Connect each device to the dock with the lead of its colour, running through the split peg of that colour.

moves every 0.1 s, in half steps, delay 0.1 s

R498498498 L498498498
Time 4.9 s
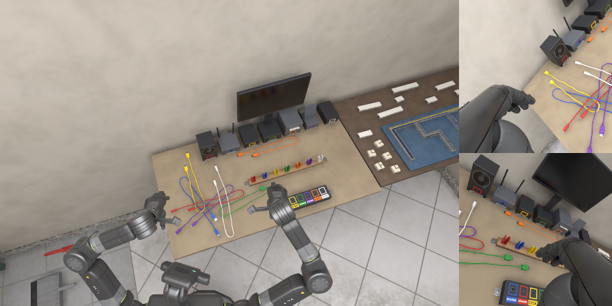C561 R533793353500600500500500600096t515488623i521606624m504606625r487607622l472604602e569797283 L428781340500600500500500400096t515512623i521394624m504394625r487393622l472396602e360771298

R497492497 L497492497
R498480492502500500500e497494507 L498482492502500500500e505498511
R498464490e497482507 L498468490e505490515
R498454492e496466501 L498456490e507476513
R496450493e493456497 L498450492e510468506
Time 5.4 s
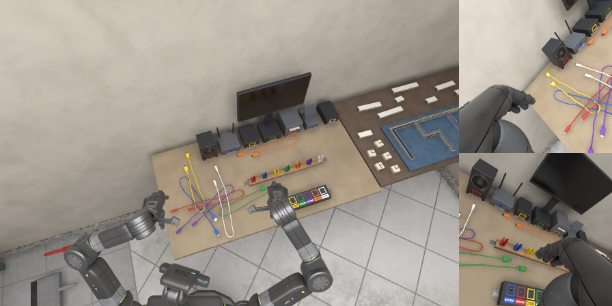C561 R533788352500600501500499600096t515488623i521606624m504606625r487607622l472604602e569795284 L428776339500600501500501400096t515512623i521394624m504394625r487393622l472396602e361770300

R497442497502500500500e490452500 L499444494502500500500e513466503
R498446498e490456502 L498448498e513468503
R498454500e491456498 L498454500e510466500
R498458500e494456493 L498458500e507466496
R498460498e494458493 L496460499e505468497
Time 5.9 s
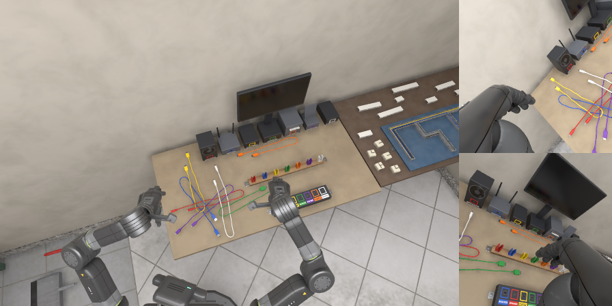C561 R533775352500600501500499600096t515488623i521606624m504606625r487607622l472604602e567783283 L428763339500600501500501400096t515512623i521394624m504394625r487393622l472396602e364761300

R497458497e493460495 L497460497e505468497
R498458498e493460495 L498460498e505466497
R498458498e494456493 L498460498e507466496
R498458498500500500500e492456493 L498458500e509466496
R498464500e495464497 L498466500e508472498
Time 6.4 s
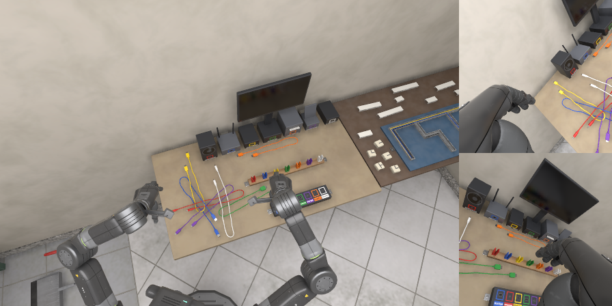C561 R533764352500600501500499600096t515488623i521606624m504606625r487607622l472604602e565771281 L428752339500600501500501400096t515512623i521394624m504394625r487393622l472396602e365752298

R498464500e495464497 L498464500500500500500e506470499
R498456500500500500500e493456495 L498458500e508466498
R496456499e493454495 L496456499e510466498
R496458499e493458495 L496460499e510470498
R498468500e494466499 L498468500498500500500e508476500
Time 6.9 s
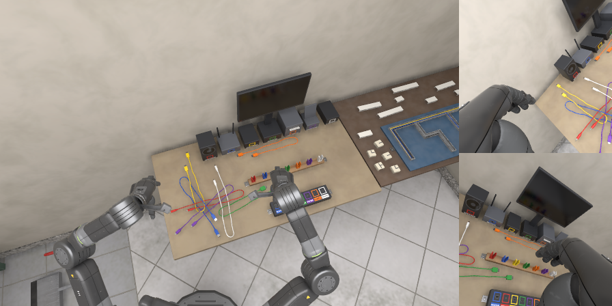C561 R533754352500600501500499600096t515488623i521606624m504606625r487607622l472604602e564760280 L428742339500600501500501400096t515512623i521394624m504394625r487393622l472396602e367743298

R498466502e494466499 L498466502e511476504
R498468502498500500500e496464499 L498468502e507476505
R498474500e497470497 L496476501e503482503
Re498486500 Le501492504
R498498498 L498498500
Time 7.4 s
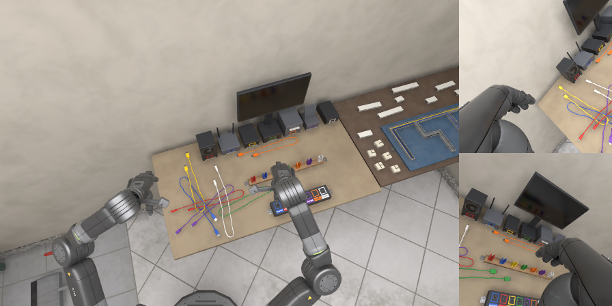C561 R533747353499600500500500600096t515488623i521606624m504606625r487607622l472604602e562751279 L428735340500600500500500400096t515512623i521394624m504394625r487393622l472396602e369737298

hold
hold
L497494495
hold
Rm500498500
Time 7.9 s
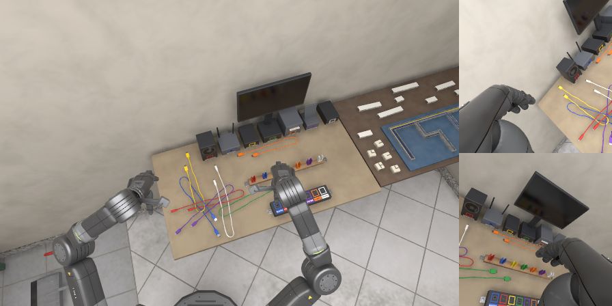C561 R533747353499600500500500600096t515488623i521606624m504606625r487607622l472604602e563751279 L428735341500600500500500400096t515512623i521394624m504394625r487393622l472396602e369737298

Ri498500500m500481499r500489501l500498501
Ri496500500m500456485r500458494l502476507
Ri495500500m502445462r502437467l506446496
Rm502459456r503449447l507439468
Ri498500500m502482469r502476456l505461455
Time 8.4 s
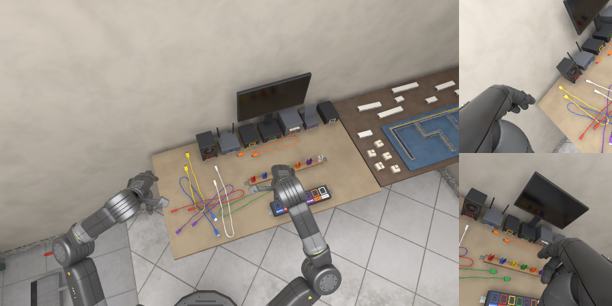C561 R533747353499600500500500600076t515488623i517605624m505553600r488551603l476563606e563751279 L428735341500600500500500400096t515512623i521394624m504394625r487393622l472396602e369737298

Rr501496479l501489465
Rm500499493l500501483
Rr500500498
Rr500501496l501500497 Lm500502500
Li498500500m500519499r500511501l500502501
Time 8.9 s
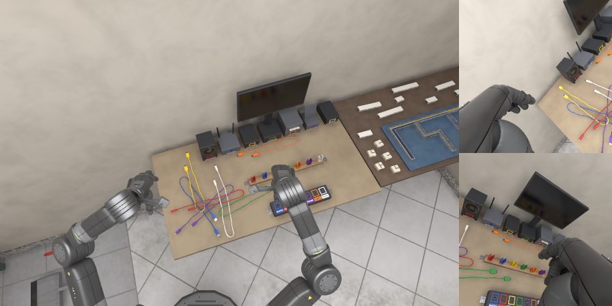C561 R533747353499600500500500600072t515488623i516605624m506544575r490539569l478539561e563751279 L428735340500600500500500400096t515512623i521394624m504394625r487393622l472396602e369737298

Rr500500498 Li496500500m500544485r500542494l502524507
Rr500500499 Li495500500m502555462r502563467l506554496
Lm502541456r503551448l507561468
Li498500500m502518469l504538454
Ll502511463
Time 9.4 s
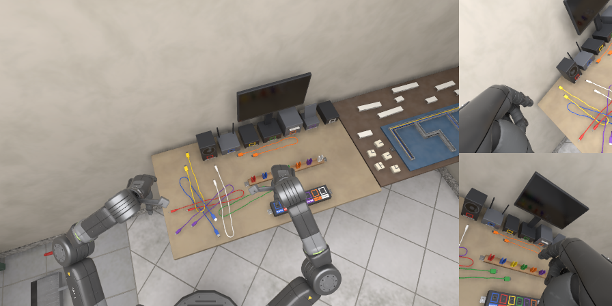C561 R533747353499600500500500600072t515488623i516605624m506543575r490540566l479539560e563751279 L428735340500600500500500400072t515512623i516396624m506455585r490459581l478458587e369737298

Lm500501494l500500484
Li500501500m500500495r500500495l501500494
L491508498502506502500t500494501i500506501e485504497
L482524500508514508500t500489501i500511501e463508492
L468544503514524515500t500488501i500515501e439512483
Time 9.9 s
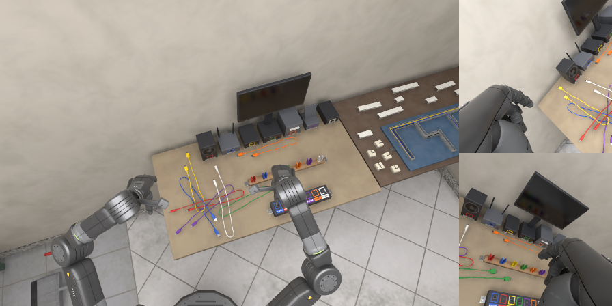C561 R533747353499600500500500600072t515488623i516605624m506543575r490540566l479539560e563751279 L427736341498600502497502400066t515509624i516399625m506456574r490460567l479461559e368737298

L458558505518532518500t500487500i500514500e423524478
L452568504519538522500t500487500i500513500e420542481
L450572505522542524500t500487500i500511500
L450572507522542524500t500494500i500506500
L450574505522540524500t500496500i500504500
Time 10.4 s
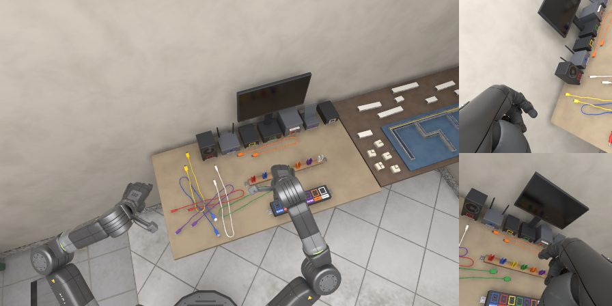C561 R533747353499600500500500600072t515488623i516605624m506543575r490540566l479539560e563751279 L415753343483596523463515408036t515489624i516420625m506456574r490460567l479461559e349746293

L450574505522540524500t500497500
L450574505524540523500
L450574505524540523500t499500500
L450576505522542524500t500492499i500510499m500500499r500499498l500499499
L448574505522542524500t500498500i499500500m501500500r500499500l500499500
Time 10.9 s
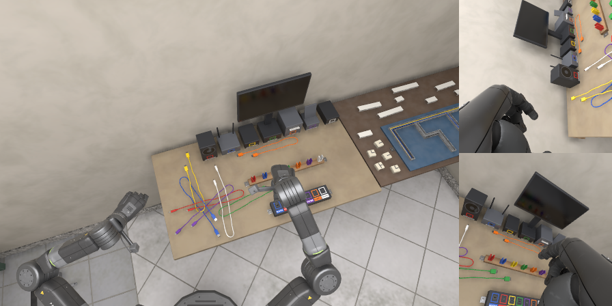C561 R533747353499600500500500600072t515488623i516605624m506543575r490540566l479539560e563751279 L402773347476583550429520432031t515486624i516423625m506456574r490460566l479461559e330764283

L448574507522540524500t501492499i500506499m500500499r500500499
L448574507522540524500t500502500i500495500m500500501r500500501l500500501
L448576507522542524500
L448576507524542523500
L450572507524540523500
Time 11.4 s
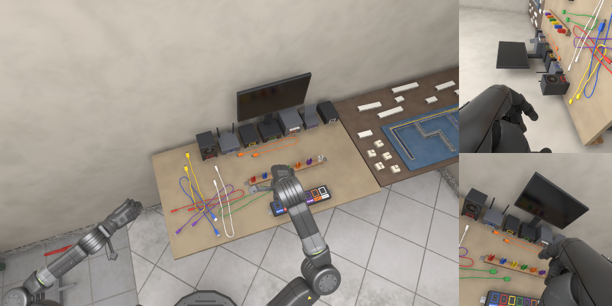C561 R532747353499600500500500600072t515488623i516605624m506543575r490540566l479539560e563751279 L389793350483566573406511468028t515483624i515424625m506456574r490460566l479461559e316777262

L458558505519532520500
L466546505514526515500
L480528504510516510500
L492510502505508505500
hold
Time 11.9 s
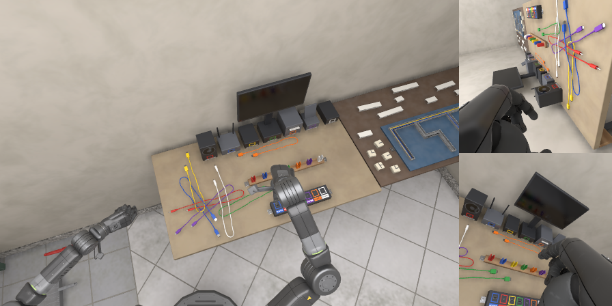C561 R532747353499600500500500600072t515488623i516605624m506543575r490540566l479539560e563751279 L380806352493553584400501491029t515483624i515423625m506456575r490460566l479461560e312780250

hold
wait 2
L500496498
L502494498
hold
hold
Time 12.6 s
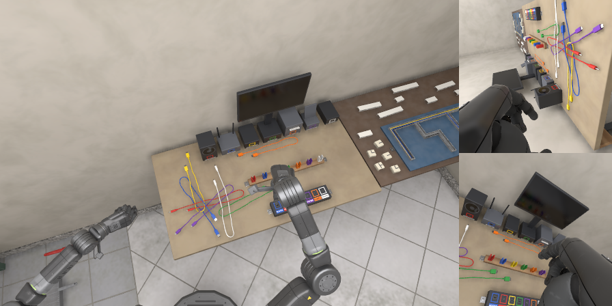C561 R532747353499600500500500600072t515488623i516605624m506543575r490540566l479539560e563751279 L380805352493553584400500492029t515483624i515423625m506456575r490460566l479461560e312780250

L500498498
R500498498
R494500499500500502500
R486502503502500508500
R479504505501500516500
R470506504501500524500
R462506504501500531500e507512496
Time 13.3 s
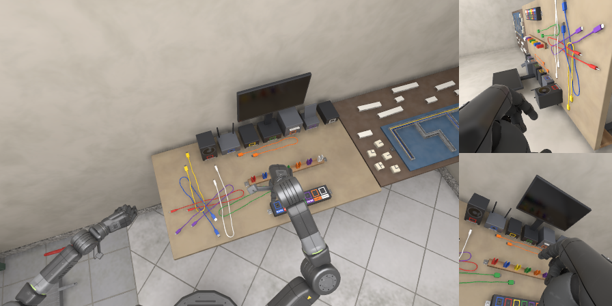C561 R529747354494600500501500600072t515488623i516605624m506543575r490540566l479539560e563752280 L380805352493553584400500492029t515483624i515423625m506456575r490460566l479461560e312780250

R454506504500502537500e509510494
R445502502500502545500e511516494
R438500499497502552500e511522495
R436494496492504559500e512528497
R433488492486506567500e512530497
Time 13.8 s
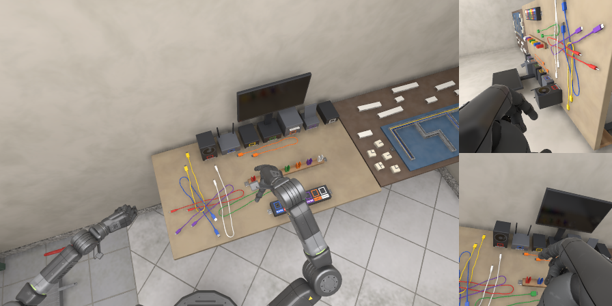C561 R515749355459591500502500600072t515488623i516605624m506543575r490540566l479539560e565756279 L380805352493554584400500492029t515483624i515423625m506456575r490460566l479461560e312780250

R434478488479506574500e513528493
R437468485473508582500e515534493
R445458483466508585500e516534490
R457446481458508589500e515530486
R470442484449508593500e515534486
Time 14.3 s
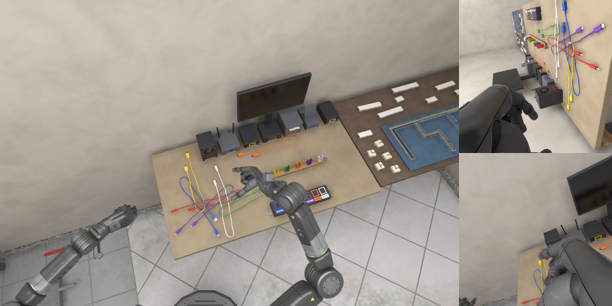C561 R496740352410542491501523597072t515488623i515605624m506543575r490540566l479539560e568764277 L380805352493553584400500492029t515483624i515423625m506456575r490460566l479461560e312779250

R487434488440506599500e517534482
R502434498432504599500e515532482
R516436507424502601500e513528483
R521450522419498598500e508524490
R522460536415494597500e502518500
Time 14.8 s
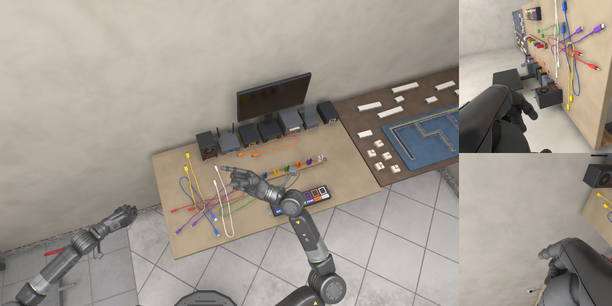C561 R493720351412452500467561572072t515488623i515606624m506543575r490540566l479539560e572772273 L380805352493553584400500492029t515483624i515423625m506456575r490460566l479461560e312779250

R517478548413490591500e494514511
R510492555411486589500e492508512
R503512561409484588500
R499528562409484588500
R495548561408486586500
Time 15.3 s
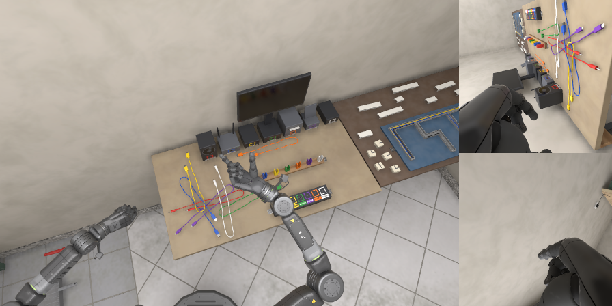C561 R499714367471421554412544518072t515488623i515606624m506543575r490540566l479539560e571774275 L380805352493553584400500492029t515483624i515423625m506456575r490460566l479461560e312780250

R492562559406486586500
R489576554406488586500
R485588544410492583500e484500520
R479598533411496581500e485498518
R477602524415500578500e485496518
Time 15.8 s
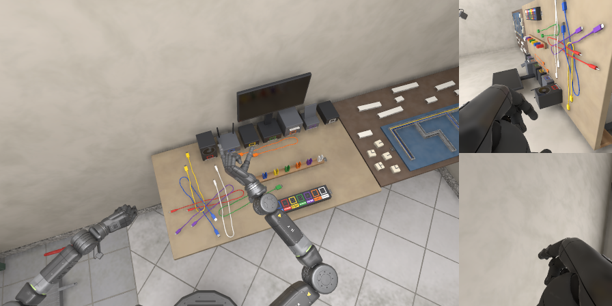C561 R498735384505483598405470500072t515488623i515606624m506543575r490540566l479539560e567775281 L380805352493553584400500492029t515483624i515423625m506456575r490460566l479461560e312780250

R474608512416506576500e487494515
R474608502419512571500e487496515
R476604491424516564500e488498513
R476604483427518559500e488500513
R476596477430522554500e485496516
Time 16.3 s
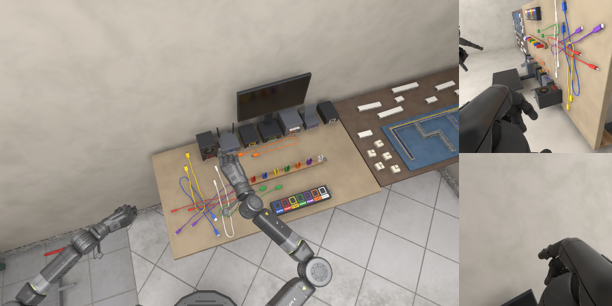C561 R491767387498557582444431546072t515488623i515606624m506543575r490540566l479539560e563774285 L380805352493554584400500492029t515483624i515423625m506456575r490460566l479461560e312780250

R479592470435526549500e487494513
R482582465440528542500e490498510
R486576462444530535500e490500510
R488572462449530530500e490500510
R489560461456528524500e492496508
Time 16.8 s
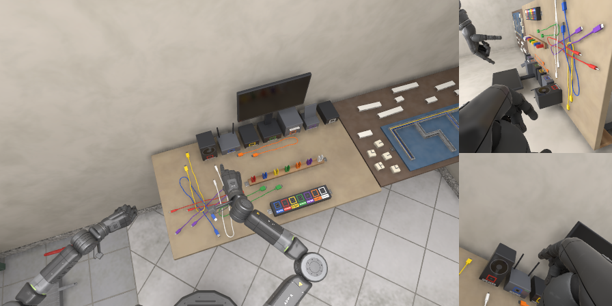C561 R485793377479589541488456589072t515488623i515606624m506543575r490540566l479539560e560774288 L380806352493554584400500492029t515483624i515423625m506456575r490460566l479461560e312780250

R494552462461526519500e492496508
R497544466467524516500e490494508
R497536470472522512500
R498528472475518509500 L502498498
R499524478481514506500
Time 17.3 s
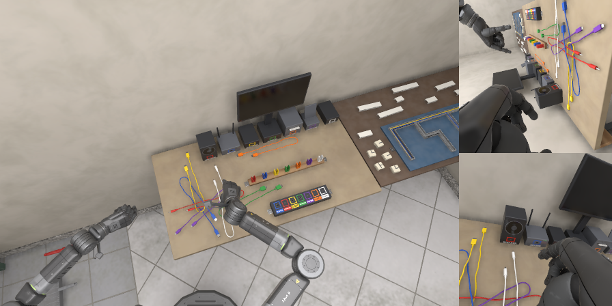C561 R482807367469594516516488598072t515488623i515606624m506543575r490540566l479539560e558773290 L380805352493553584400500492029t515483624i515423625m506456575r490460566l479461560e312780250

R500514484486510503500
R502508489492506502500
R501502494
hold
hold
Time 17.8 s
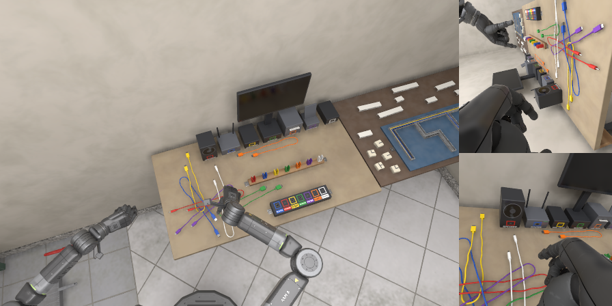C561 R482811364467594508524500597072t515488623i515606624m506543575r490540566l479539560e557774291 L380806352493553584400500492029t515483624i515423625m506456575r490460566l479461560e312780250

hold
hold
R502496498
R503494497
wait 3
B500499500
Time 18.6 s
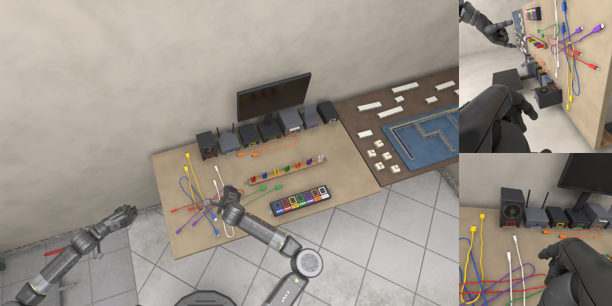C561 R482811363467594508524500597072t515488623i515606624m506543575r490540566l479539560e558774291 L380805352493553584400500492029t515483624i515423625m506456575r490460566l479461560e312780250

B501495502
B503489506
B504481510
B506473514
B507466517
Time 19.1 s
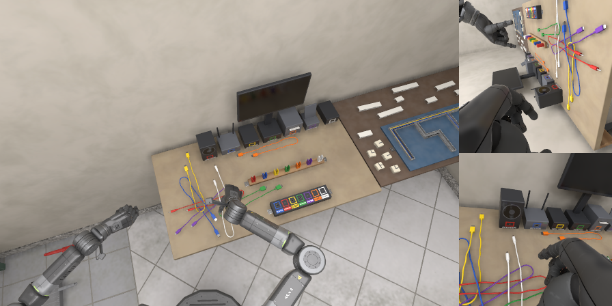C561 R484811365467594508522500598072t515488623i515606624m506543575r490540566l479539560e561774293 L383806352492553584401501490029t515483624i515423625m506456575r490460566l479461560e316780249

B509460521
B511455523
B512449526
B513444529
B514439531
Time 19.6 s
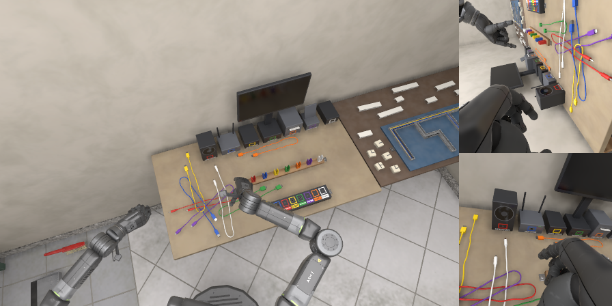C561 R496811374467594505514500599072t515488623i515606624m506543575r490540566l479539560e577774307 L396805352485553583402501482029t515483624i515423625m506456575r490460566l479461560e336780244

B516435533
B516433534
B517430536
B517430537
B517429537
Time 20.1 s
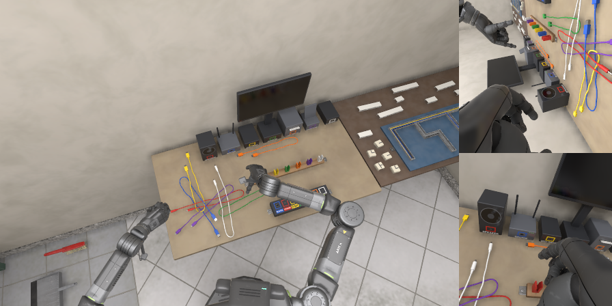C561 R512811388466594500501500600072t515488623i515606624m506543575r490540566l479539560e600774332 L416805354474553581405500469029t515483624i515423625m506456575r490460566l479461560e369780239

B517429537
B517430536
B517431535
B516434534
B515438532
